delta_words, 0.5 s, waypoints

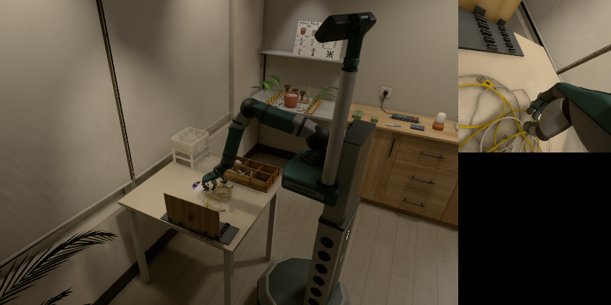R -112 1107 1468, 6 98 21, -99 3 14, 14, tips 16 32 124, 24 61 125, 7 61 125. Base. Camera 1151, 0 51 86, 100 0 0

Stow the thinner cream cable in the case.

R right 1 down 27 away 5 tipnear 3 cw 6 tipleft 2 open 1t500501500i500500500m500499500 B500500500
